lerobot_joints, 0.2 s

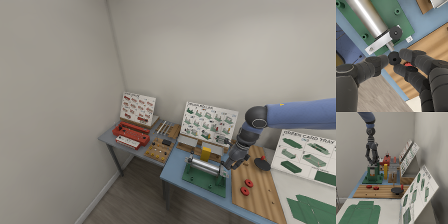R joints 112 33 -124 124 -62 3 -147, 620 -146 202, 0 0 -100, 80 -60 0, 12, tips 0 -17 176, 15 22 178, -15 14 177. Torso joints 793. Base. Camera 138 31 828, 75 35 -56, 42 -91 0
{"j1.pos": 111.8, "j2.pos": 32.8, "j3.pos": -124.4, "j4.pos": 123.5, "j5.pos": -61.9, "j6.pos": 3.1, "j7.pos": -146.9, "grip.pos": 8, "thumb_x.pos": 0.0, "thumb_y.pos": -16.9, "thumb_z.pos": 176.0, "index_x.pos": 15.2, "index_y.pos": 21.5, "index_z.pos": 178.3, "middle_x.pos": -15.2, "middle_y.pos": 13.6, "middle_z.pos": 177.2, "t1.pos": 793.4, "forward.pos": 0.0, "left.pos": 0.0, "turn_left.pos": 0.0}

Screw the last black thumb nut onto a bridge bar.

{"j1.pos": 113.2, "j2.pos": 31.5, "j3.pos": -124.8, "j4.pos": 127.4, "j5.pos": -60.4, "j6.pos": 2.8, "j7.pos": -157.4, "grip.pos": 0, "thumb_x.pos": 0.0, "thumb_y.pos": -8.0, "thumb_z.pos": 172.7, "index_x.pos": 15.2, "index_y.pos": 9.7, "index_z.pos": 174.4, "middle_x.pos": -15.2, "middle_y.pos": 12.2, "middle_z.pos": 176.0, "t1.pos": 793.8, "forward.pos": 0.0, "left.pos": 0.0, "turn_left.pos": 0.0}
